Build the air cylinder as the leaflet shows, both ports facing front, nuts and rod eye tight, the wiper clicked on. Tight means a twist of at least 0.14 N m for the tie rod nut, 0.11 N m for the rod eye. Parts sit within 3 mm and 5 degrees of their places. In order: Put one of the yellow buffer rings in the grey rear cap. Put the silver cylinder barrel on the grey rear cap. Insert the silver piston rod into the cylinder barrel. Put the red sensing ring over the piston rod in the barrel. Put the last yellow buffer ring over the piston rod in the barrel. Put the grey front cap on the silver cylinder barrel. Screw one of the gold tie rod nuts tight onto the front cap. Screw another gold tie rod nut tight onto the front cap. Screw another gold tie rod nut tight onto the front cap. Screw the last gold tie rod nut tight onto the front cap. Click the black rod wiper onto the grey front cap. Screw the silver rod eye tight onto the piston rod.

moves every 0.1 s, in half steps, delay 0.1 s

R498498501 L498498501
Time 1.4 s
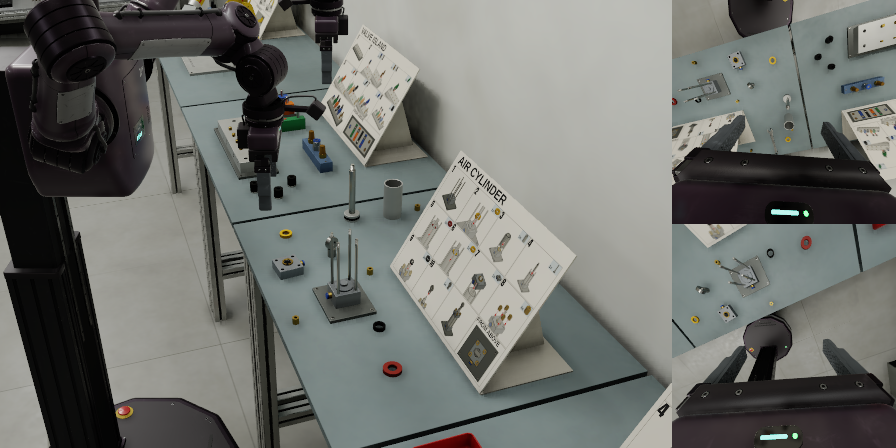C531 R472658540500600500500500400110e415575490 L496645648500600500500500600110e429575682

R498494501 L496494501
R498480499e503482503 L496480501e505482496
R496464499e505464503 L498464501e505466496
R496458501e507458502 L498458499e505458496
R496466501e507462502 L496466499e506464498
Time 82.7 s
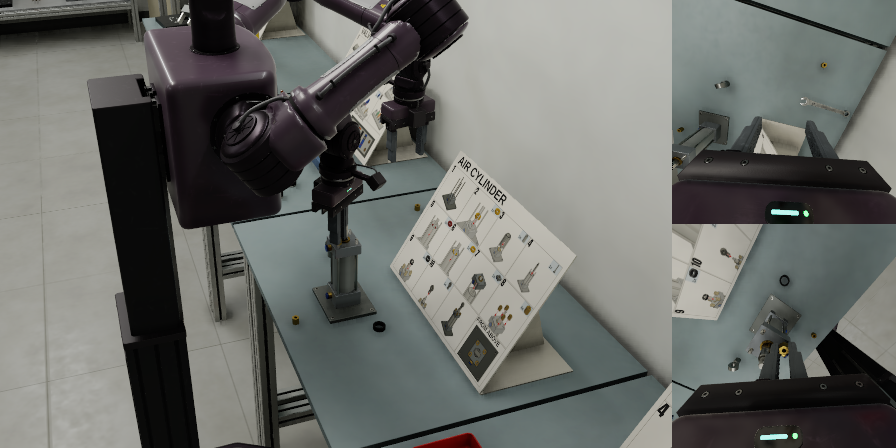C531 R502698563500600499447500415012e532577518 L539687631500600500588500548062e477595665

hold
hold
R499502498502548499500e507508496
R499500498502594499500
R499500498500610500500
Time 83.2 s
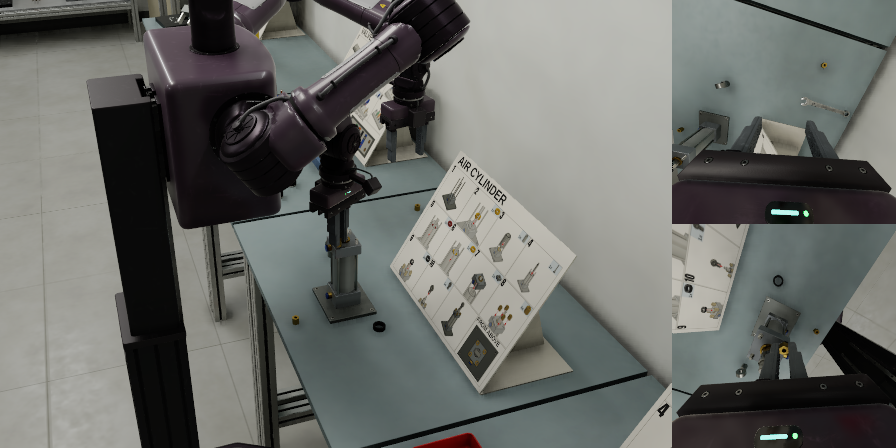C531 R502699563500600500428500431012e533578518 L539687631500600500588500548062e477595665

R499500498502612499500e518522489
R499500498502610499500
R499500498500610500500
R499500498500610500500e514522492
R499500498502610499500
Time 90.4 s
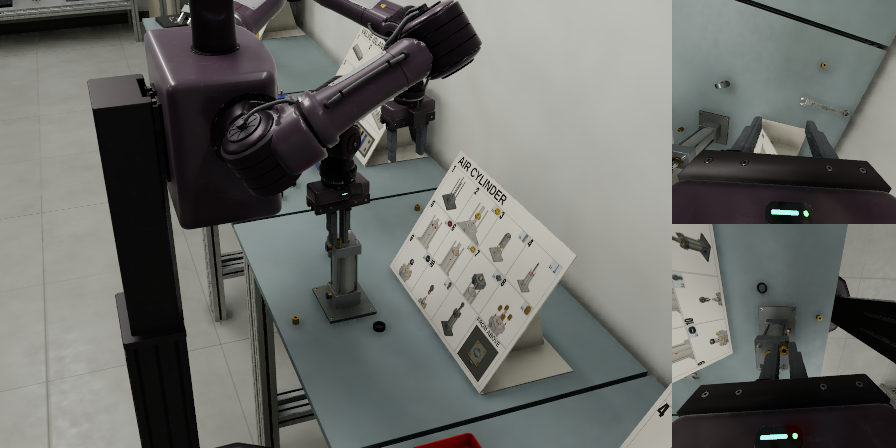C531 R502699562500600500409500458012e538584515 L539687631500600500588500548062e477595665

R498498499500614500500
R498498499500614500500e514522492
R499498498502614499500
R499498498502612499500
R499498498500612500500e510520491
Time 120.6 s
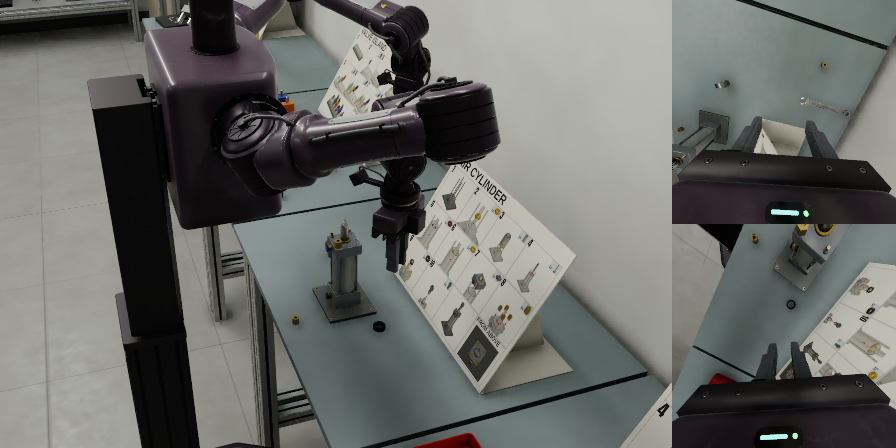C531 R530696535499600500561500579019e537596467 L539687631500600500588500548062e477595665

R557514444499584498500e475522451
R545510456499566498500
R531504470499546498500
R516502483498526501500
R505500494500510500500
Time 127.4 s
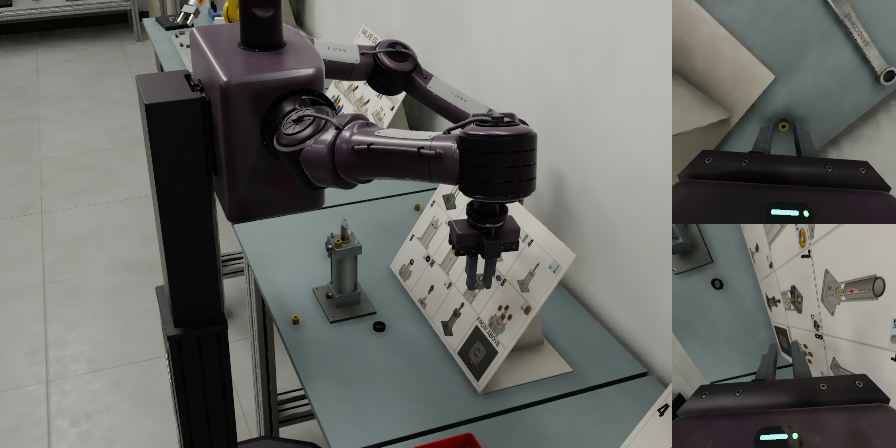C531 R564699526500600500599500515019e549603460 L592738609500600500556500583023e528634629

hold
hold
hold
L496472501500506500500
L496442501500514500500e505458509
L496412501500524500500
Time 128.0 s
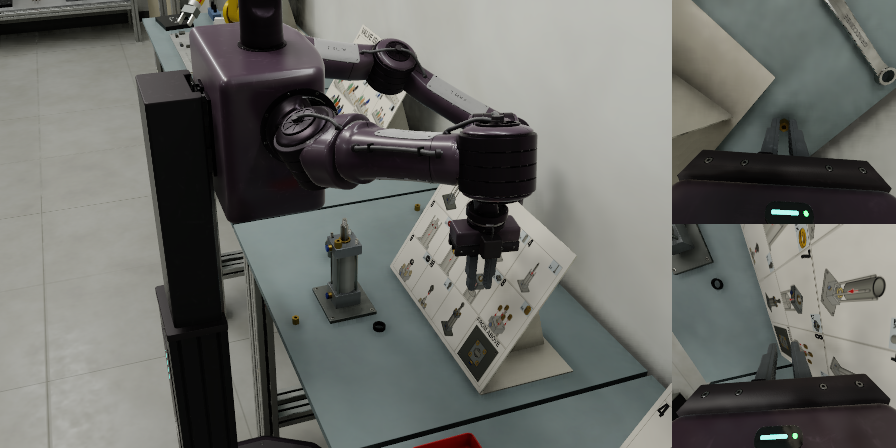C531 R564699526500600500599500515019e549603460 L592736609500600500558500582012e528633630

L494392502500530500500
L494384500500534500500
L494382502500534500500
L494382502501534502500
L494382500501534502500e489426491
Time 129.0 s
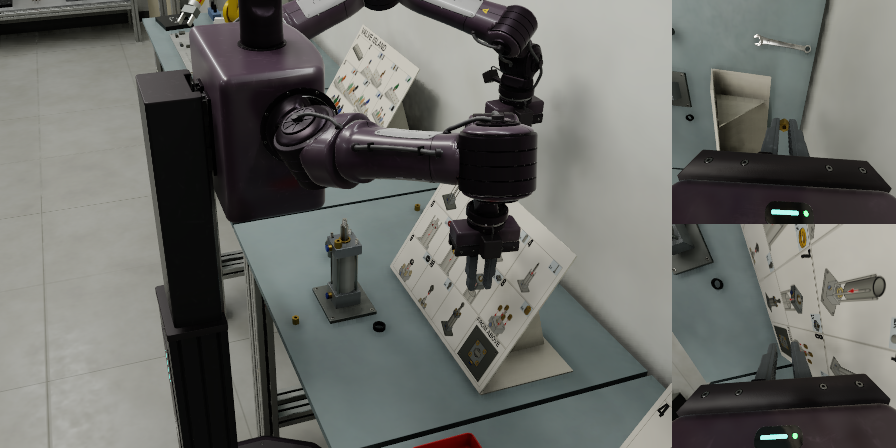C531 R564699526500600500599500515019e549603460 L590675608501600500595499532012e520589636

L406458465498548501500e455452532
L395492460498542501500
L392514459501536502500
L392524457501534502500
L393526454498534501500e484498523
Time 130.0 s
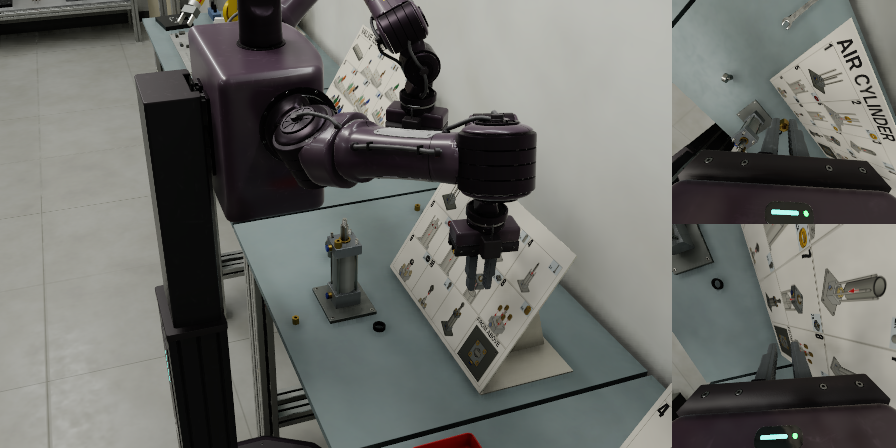C531 R564699526500600500599500515019e549603460 L537673586501600501591499459012e505577648

L460510485498512501500
L479504494500506500500
L491500498500502500500
hold
hold
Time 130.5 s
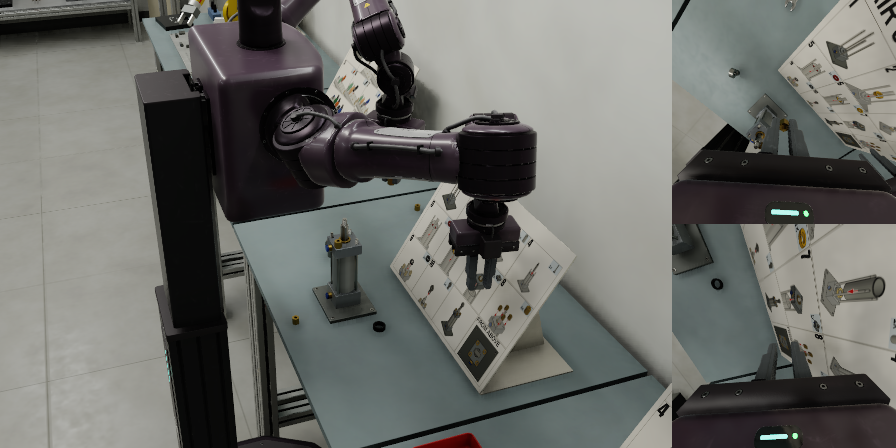C531 R564699526500600500599500515019e549603460 L528675582500600500587500450012e506577647

B499500500
B491500500
B476500500
B461500500
B452501500
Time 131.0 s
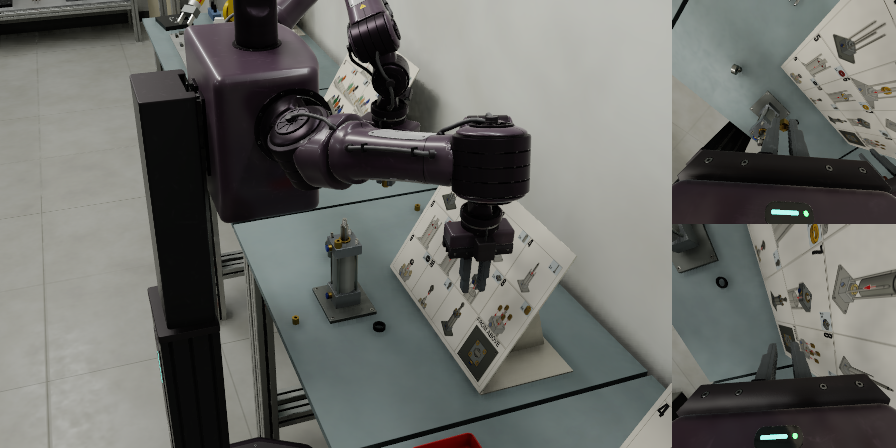C531 R559700525499600500599501515019e544603458 L523676580499600500587501450012e502577646

B450501500
B455500500
B466500500
B483500500
hold
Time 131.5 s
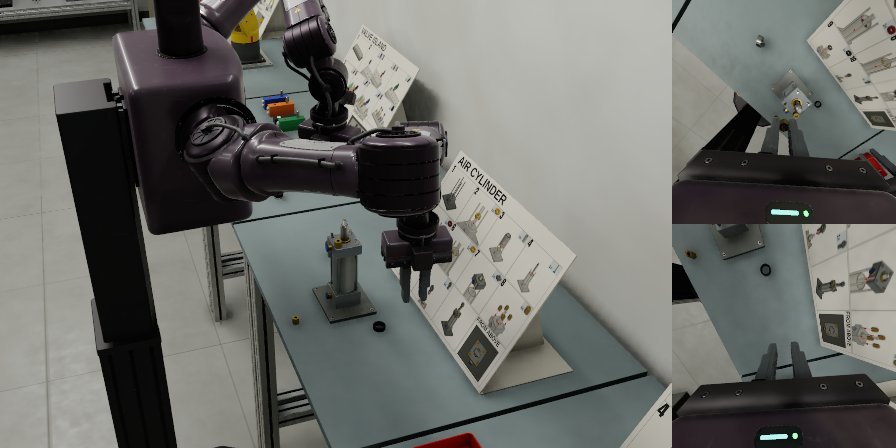C531 R534699516501600500599499515019e521603451 L498675572501600500587500450012e478577638

hold
hold
hold
hold
hold
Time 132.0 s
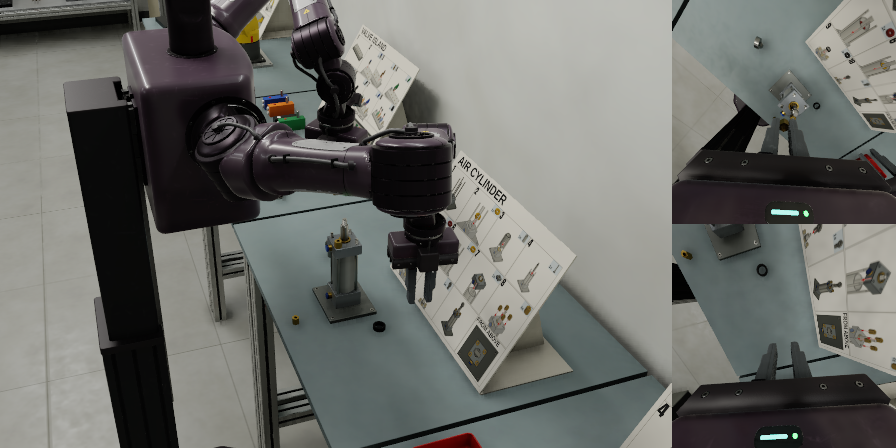C531 R537700517500600500599500515019e521603451 L501676573499600500587501450012e478577638

hold
hold
hold
L499496502
L494482500
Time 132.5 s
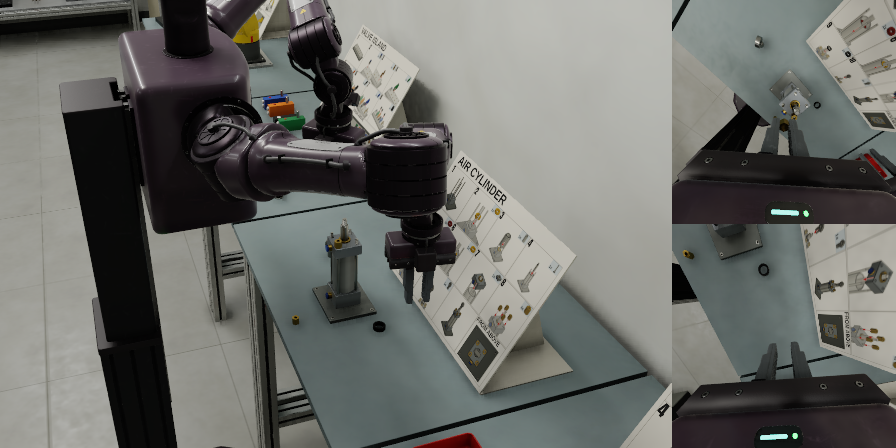C531 R536700517500600500599500515019e520603451 L500675572500600500587500450012e478577638

L492478500
L492526500500498500500
L492578500
L494590502
L497576503e532536487
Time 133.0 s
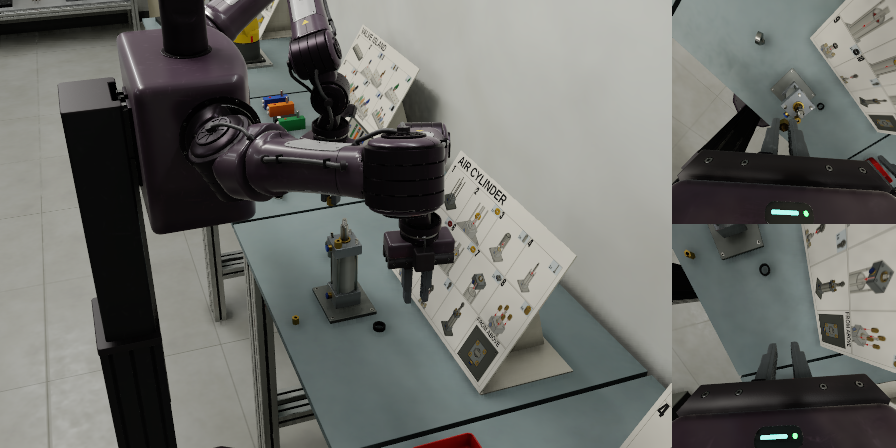C531 R535699517500600500599500515019e520603450 L498684572499600500587501451012e481580637

L496558501
L494538502
L494518502
hold
hold
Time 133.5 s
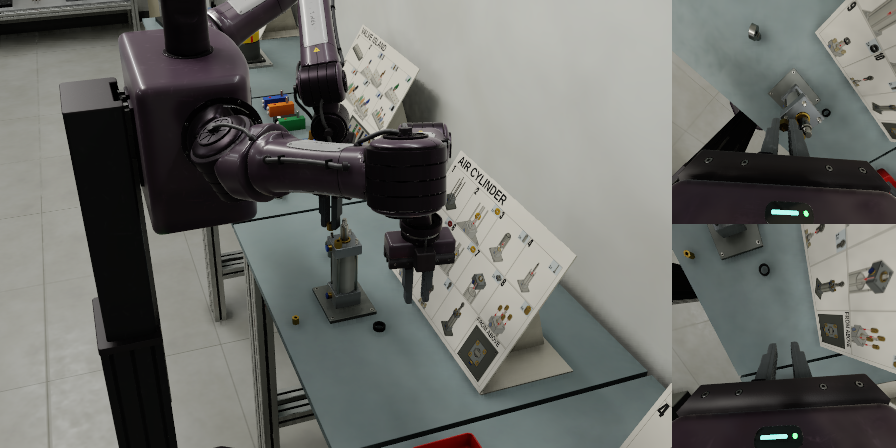C531 R535699517500600500599500515019e520603450 L498696572500600500587500451012e487588635

hold
L502500499
L501504498
L499506498
L498506501
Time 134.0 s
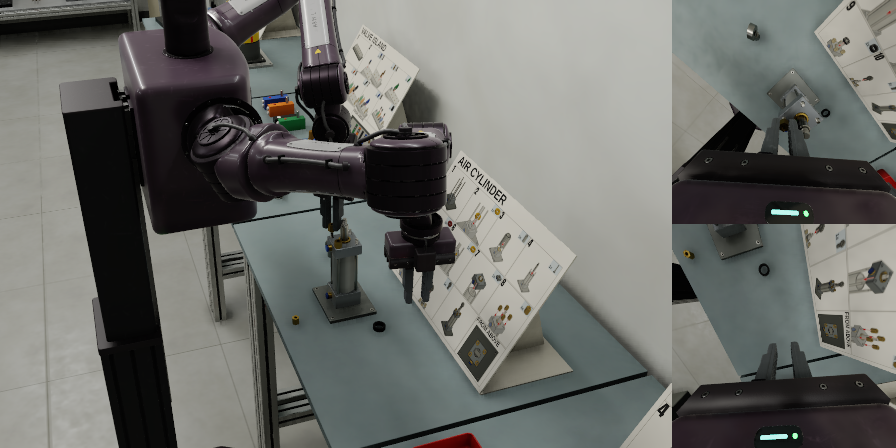C531 R536699517500600500599500515019e520603450 L499696572500600500587500451012e487588634

L498508501
L496508501
L496510501
L498510501
hold
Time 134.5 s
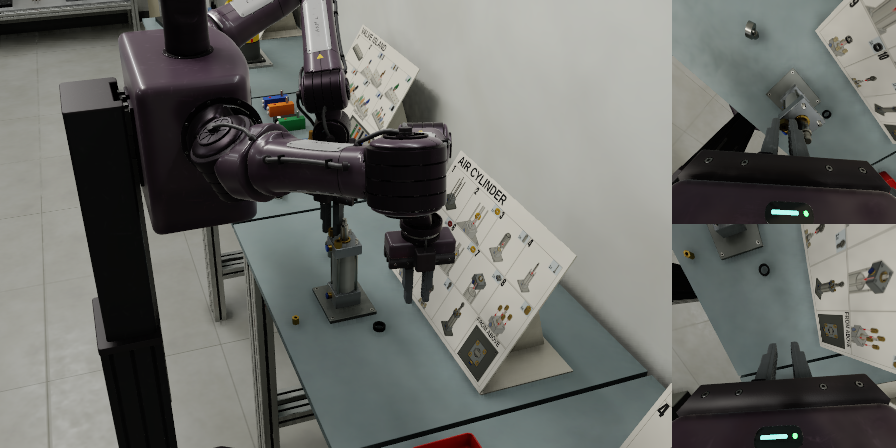C531 R536699517500600500599500515019e520603450 L499699572500600500587500451012e488590634

L498502501
hold
hold
L498502501498548499500
L498500501498596499500e493476490
L498500501500612500500
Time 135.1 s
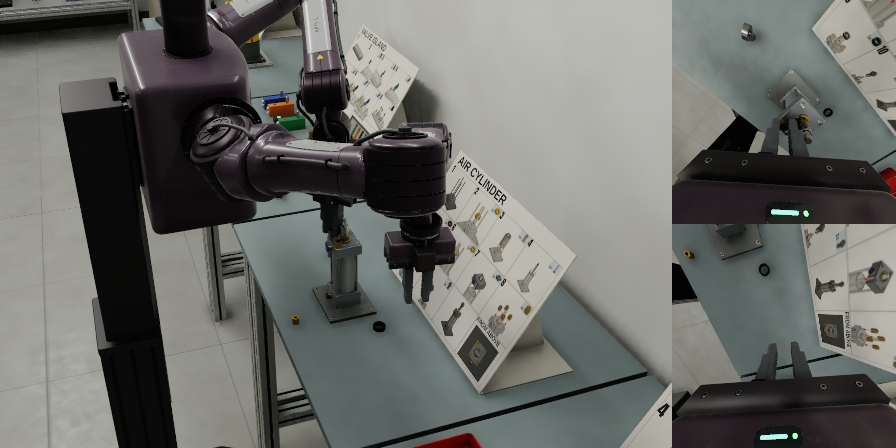C531 R536699517500600500599500515019e520603450 L499699572500600500579500439012e488589633

L498500501500614500500
L498500501499612498500e492476481
L498500501499612498500
L498500501499614498500
L498500501499614498500e492474479
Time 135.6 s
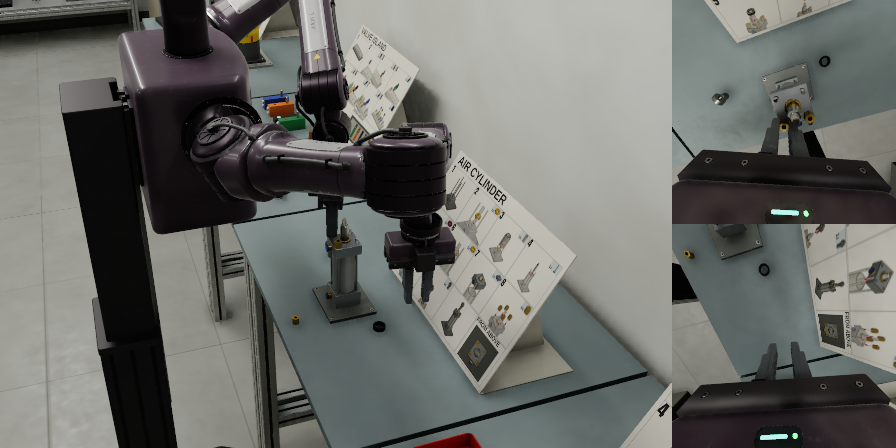C531 R536699517500600500599500515019e520603450 L499699572500600500494500400012e486582628

L498500501500614500500
L498500501500612500500
L498500501499612498500e489476476
L499500502499614498500
L499500502500614500500
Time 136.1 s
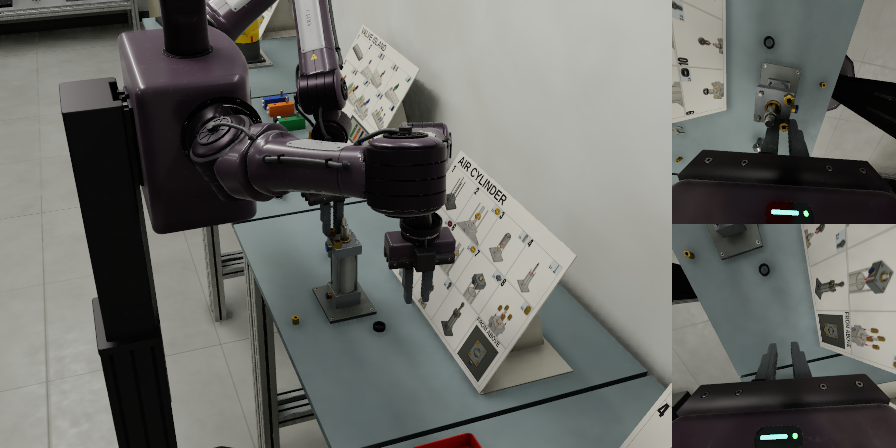C531 R536699517500600500599500515019e520603450 L499699572500600500409500460012e484575622

L499500502500612500500e489478470
L499500502500614500500
L499500502499614498500
L499500502499612498500
L498500501500604500500e487482464
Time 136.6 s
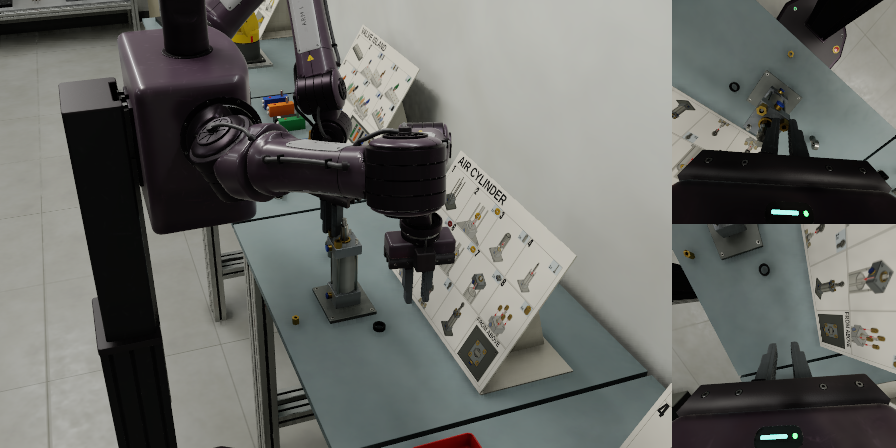C531 R536699517500600500599500515019e520603451 L499699572500600500429500571012e480569614

L498500501500564500500
L498500501499522498500
L498500501499504498500
hold
L498500501500500500515
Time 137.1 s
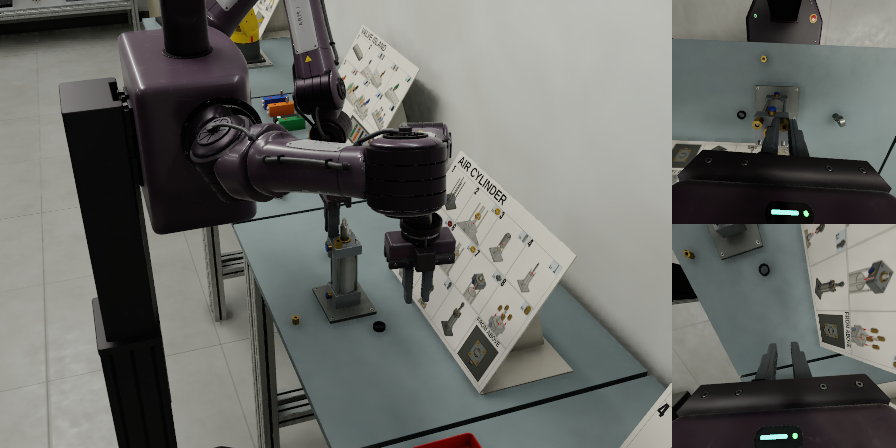C531 R536699517500600500599500515019e520603451 L499699572500600500473500596012e478566609

L498500501500500500506
hold
hold
hold
L499500502
L497496503
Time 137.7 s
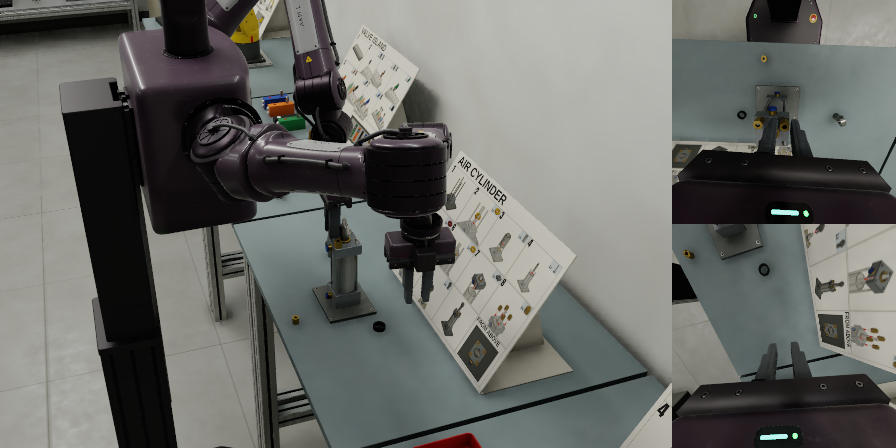C531 R536699517500600500599500515019e520603450 L499699572500600500473500596018e478566609

L494486502
L492480502500496500500
L491486505500478500500
L489494505500456500500
L493498504500424500500
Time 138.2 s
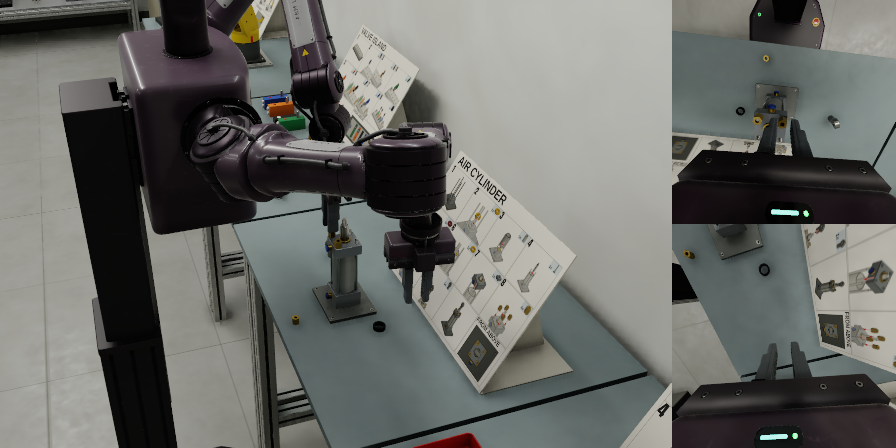C531 R535699517500600500599500515019e520603451 L498696572500600500461500592018e476564611

L497500503500398500500
L498500501500388500500e516520525
L496500501500388500500
L496498501500386500500
L496498501500386500500e514522525
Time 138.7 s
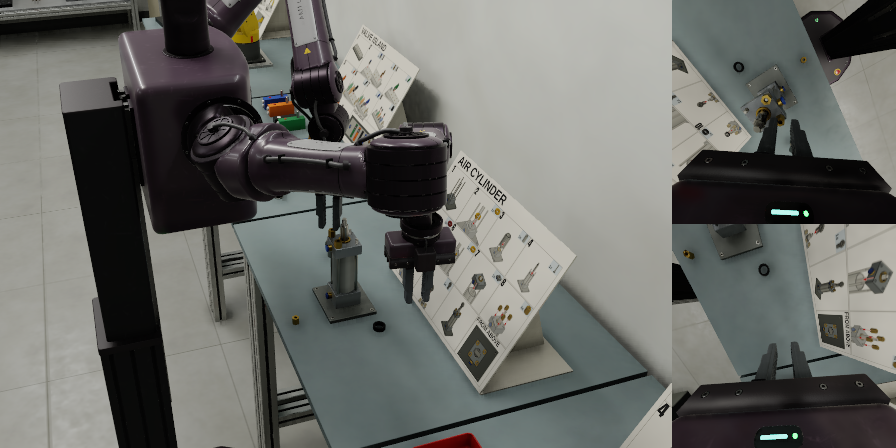C531 R536699517500600500599500515019e520603451 L498696572500600500404500529018e479569619

L498500501500386500500
L498500501500386500500
L498500501500386500500e510524520
L496500501500386500500
L496498501500388500500
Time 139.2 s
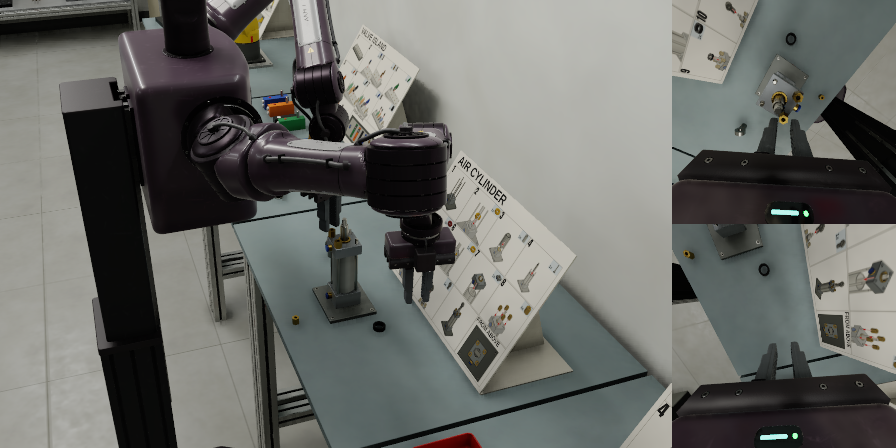C531 R536699517500600500599500515019e520603451 L498696573500600500431499428018e483575626

L496498501500388500500e509522518
L498500501500386500500
L499500502500386500500
L496498501500386500500e508524514
L496498501500386500500
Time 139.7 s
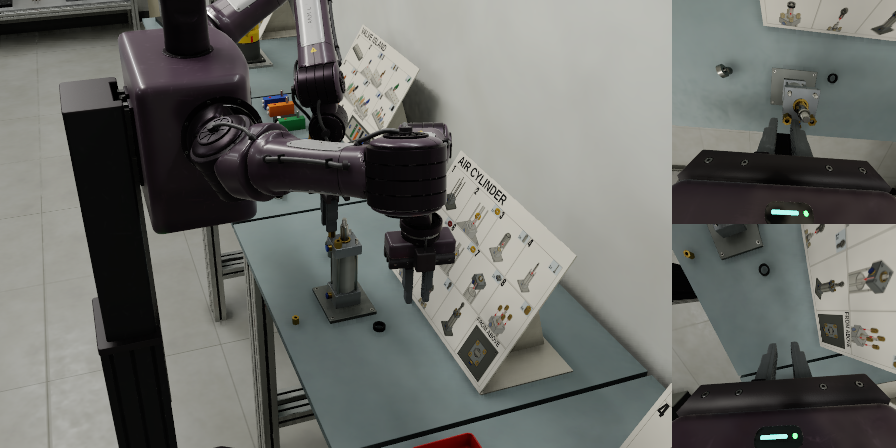C531 R536699517500600500599500515019e520603450 L497696573500600499543499410018e485582632

L498500501500386500500
L498500501501386502500e507524510
L496500501501386502500
L496498501500386500500
L496498501500386500500e505522511
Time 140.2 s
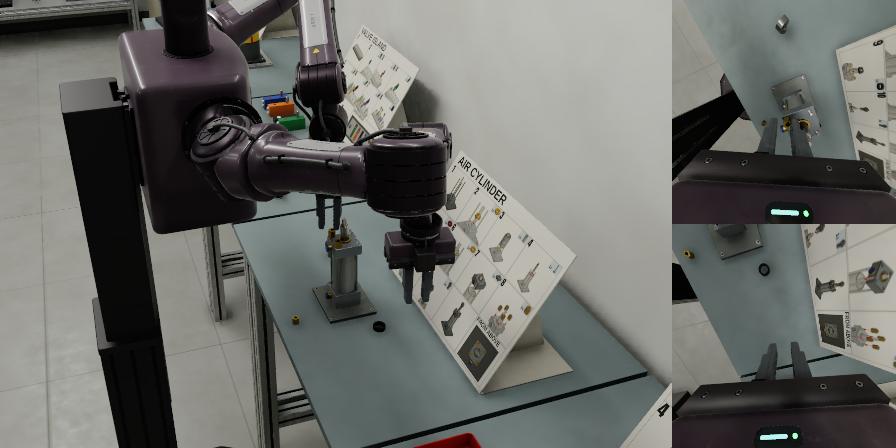C531 R536699517500600500599500515019e520603450 L497696572500600500600500497018e487589636

L498500501500390500500
L504500499500412500500
L508502498500438500500
L506508498500466500500e505508494
L500514500500490500482
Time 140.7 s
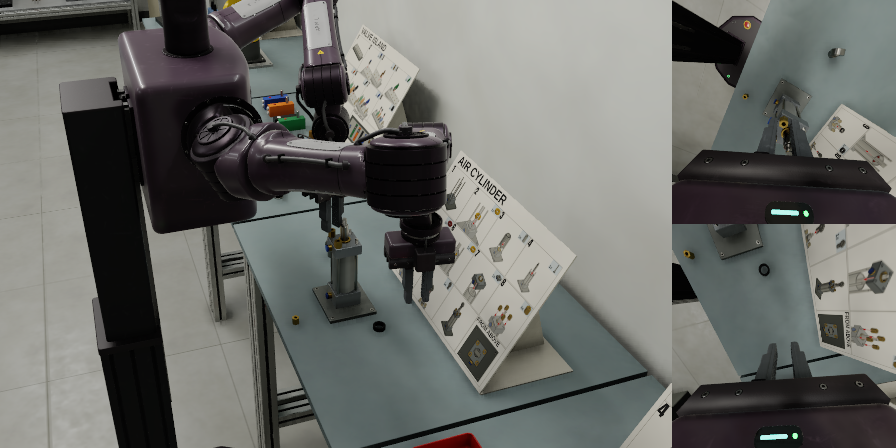C531 R536699517500600500599500515019e520603450 L499697572500600500571500571018e489595638

L496510501
hold
hold
hold
hold
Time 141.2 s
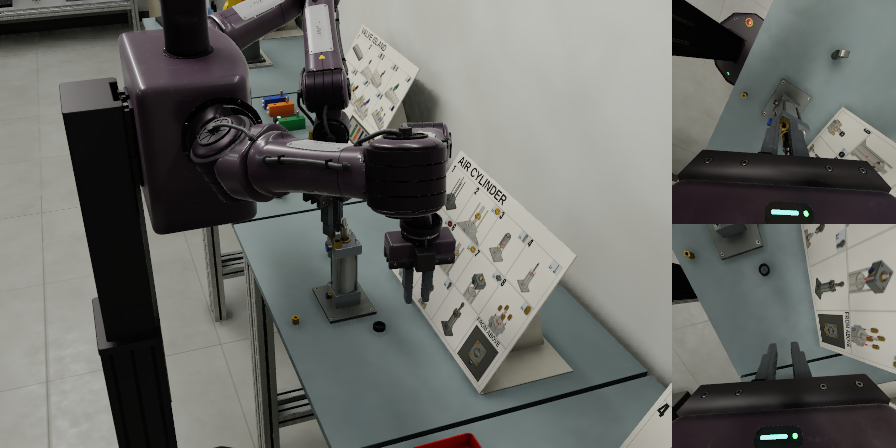C531 R536699517500600500599500515019e520603450 L499699572500600500570500572012e489595637

L498498501500508500500
L498498501500548500500
L498498501500592500500
L498498501499610498500e495474489
L498498501499612498500
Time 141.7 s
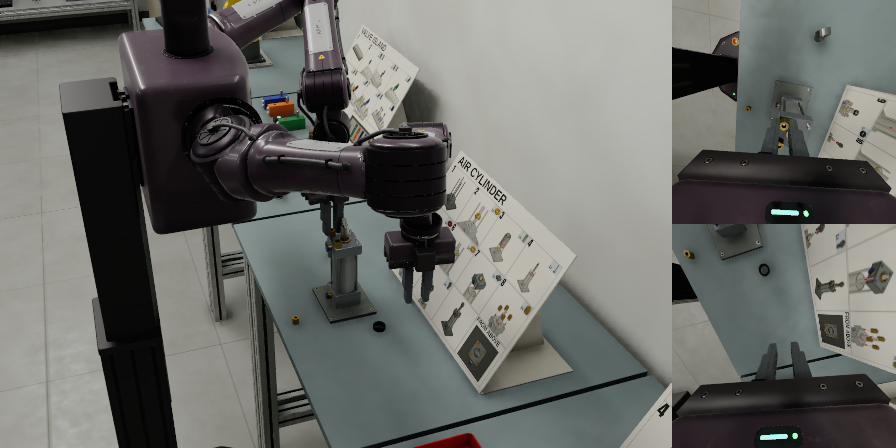C531 R536699517500600500599500515019e520603450 L499699572500600500595500532012e489594636

L498498501500612500500e496474485
L499498502500614500500
L498498501499614498500e494474485
L498498501499612498500
L498498501499612498500e493474483
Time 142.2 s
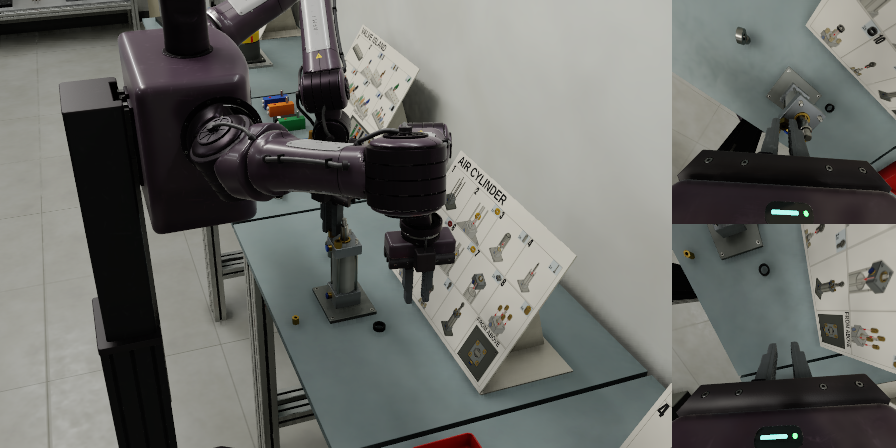C531 R536699517500600500599500515019e520603450 L499699572500600500572500431012e488586632

L498498501499614498500
L498498501499614498500e491474482
L498498501499614498500
L498498501499614498500
L498498501499614498500e489474476
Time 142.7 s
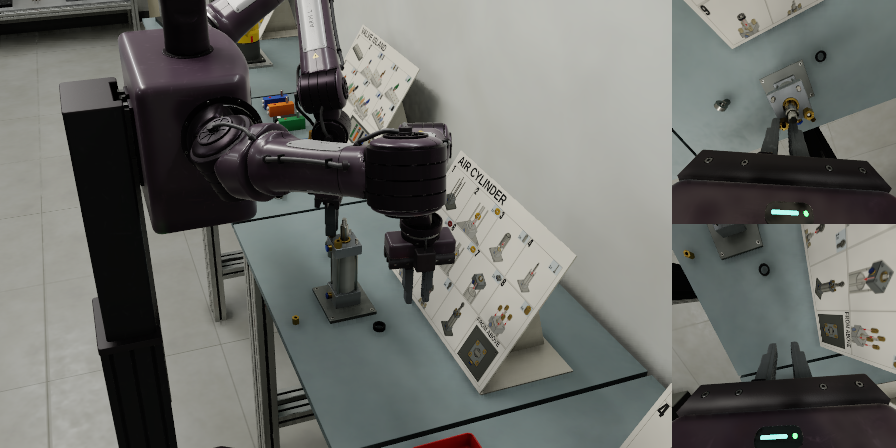C531 R536699517500600500599500515019e520603450 L499699572500600500483500402012e485579627

L498498501499612498500
L498498501500612500500
L498498501500614500500e490476474
L498498501499614498500
L498498501499614498500
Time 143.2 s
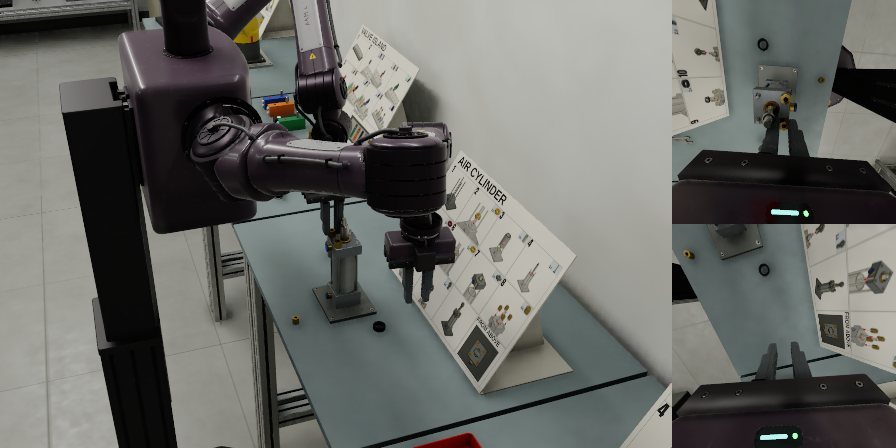C531 R536699517500600500599500515019e520603450 L499699572500600500402500481012e483573620

L498498501500612500500e487478470
L498498501500612500500
L498498501499612498500
L498498501499614498500e484482467
L498498501500606500500
